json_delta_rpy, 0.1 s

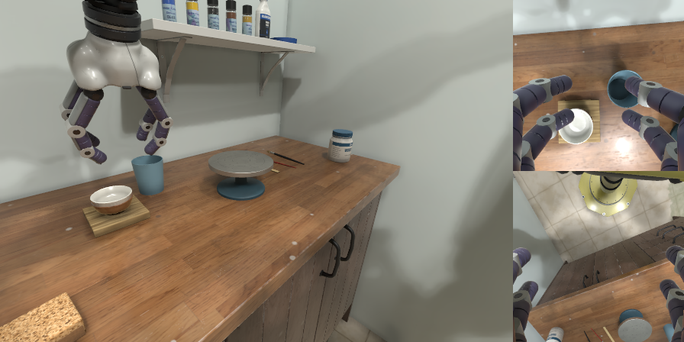R 330 -70 388, 0 0 -100, -9 100 0, 202, tips 29 -117 235, 29 116 235, -29 116 235, -29 -116 235. L 838 450 152, 35 16 -92, 38 -92 -1, 80, tips 29 52 235, 29 -53 234, -29 -53 234, -29 52 234. Camera 223 328 317, 87 -31 -38, -32 -95 3

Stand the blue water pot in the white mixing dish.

{"right": {"position": {"x": 0.0, "y": 0.1, "z": 0.0}}, "left": {"position": {"x": 11.0, "y": -11.4, "z": 0.2}, "rotation": {"roll": 0.3, "pitch": -1.0, "yaw": -2.4}}}
